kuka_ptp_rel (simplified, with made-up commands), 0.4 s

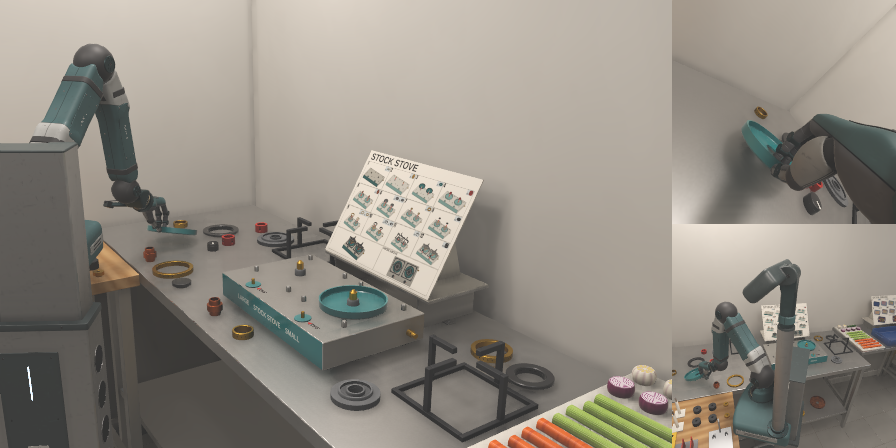R joints 23 33 138 -48 0, 508 -173 75, 30 -13 -95, 87 -37 32, 0, tips 15 40 123, 24 55 126, 7 56 126. Torso joints 684. Base. Camera -1528 -563 695, 95 -7 -29, -7 -100 1

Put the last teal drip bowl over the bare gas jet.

PTP_REL {A1 10.62, A2 -7.66, A3 4.36, A4 3.10, A5 0.01}
GRIP(0.0)
SET_middle({middle_x 0.1, middle_y -1.5, middle_z -0.6})
